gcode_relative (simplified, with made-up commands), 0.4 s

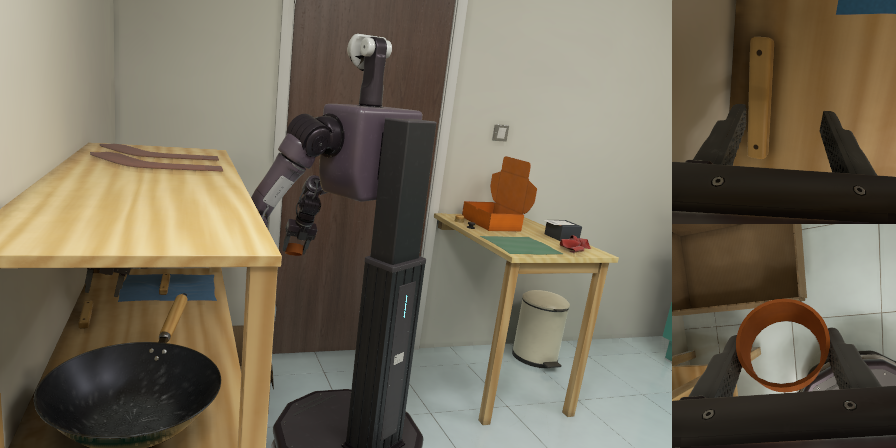R 434 -71 781, 37 -3 -93, -49 -86 -16, 66. L 295 720 830, 29 8 -95, -44 -87 -21, 62. Base. Camera -1060 1256 1409, 67 -70 -25, -70 -71 9

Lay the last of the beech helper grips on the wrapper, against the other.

T1 G91 G1 X0.0 Y0.0 Z0.0 A0.0 B0.0 C0.0 S63.6
T2 G91 G1 X-10.8 Y27.6 Z2.1 A2.3 B1.5 C2.6 S62.0
